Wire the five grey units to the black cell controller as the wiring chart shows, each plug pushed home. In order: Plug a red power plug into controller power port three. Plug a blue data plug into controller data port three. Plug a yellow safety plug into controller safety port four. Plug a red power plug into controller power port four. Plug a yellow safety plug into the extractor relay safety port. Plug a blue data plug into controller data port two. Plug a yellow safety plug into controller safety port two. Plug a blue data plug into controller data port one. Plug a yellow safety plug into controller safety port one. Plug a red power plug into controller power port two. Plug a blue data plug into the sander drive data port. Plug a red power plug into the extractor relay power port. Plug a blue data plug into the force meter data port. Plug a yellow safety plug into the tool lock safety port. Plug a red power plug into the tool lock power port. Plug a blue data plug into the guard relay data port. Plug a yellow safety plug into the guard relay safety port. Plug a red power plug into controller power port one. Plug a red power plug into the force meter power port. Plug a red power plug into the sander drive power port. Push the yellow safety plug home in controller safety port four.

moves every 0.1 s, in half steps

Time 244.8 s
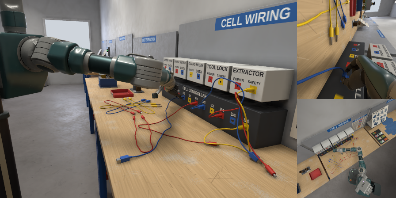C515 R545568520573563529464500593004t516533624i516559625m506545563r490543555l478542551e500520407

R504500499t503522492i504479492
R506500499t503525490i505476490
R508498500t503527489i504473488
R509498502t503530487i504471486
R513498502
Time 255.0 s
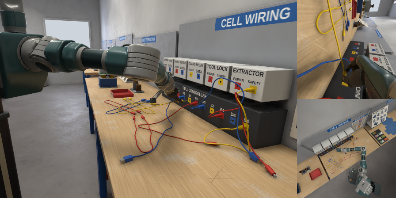C515 R543568502574561529464499593001t517537625i516560626m507545562r490543556l478542550e497512391

R506500499501490494500
R506498499501492496500t499516494
R504498501502494498500
R504500501
R505498503
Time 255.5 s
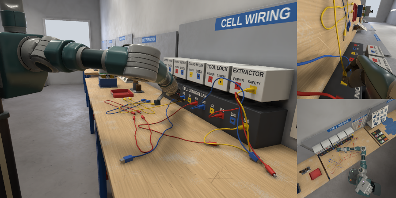C515 R545568502574558535458499591001t515537625i516560626m507545562r490543556l478542550e497512391

R503498504
R504498501t502517494i503482494
R496500499t502522491i503478491m500500501l500500501
hold
hold
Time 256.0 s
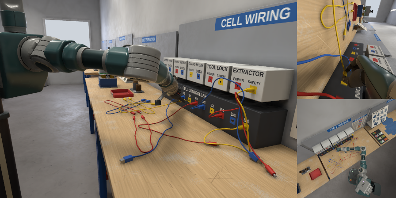C515 R546568503574558535458499591000t515537624i515560626m507545563r490543556l478542551e497512392

Rt502521492
hold
hold
Rt501515495i503484494l501500500
hold
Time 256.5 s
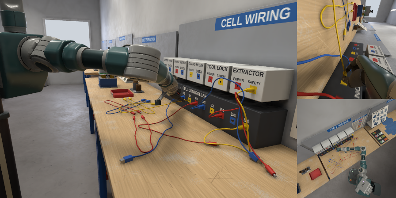C515 R546568503574558535458499591000t515537625i515560626m507545563r490543556l478542551e497512392

hold
hold
R491498496
R489498494
R487498495500502500500
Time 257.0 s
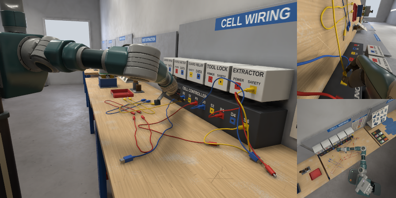C515 R545568502574558534458499591001t515537625i516560626m507545563r490543556l478542551e497511391

R489498496500504500500
R491500496498504502500
R491500498498504502500
hold
R494500499
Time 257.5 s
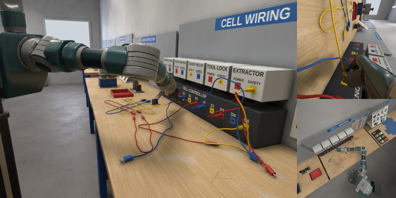C515 R544568502574559532461500592001t515537625i516560626m507545563r490543556l478542551e497511391

hold
hold
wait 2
R495498497
hold
hold
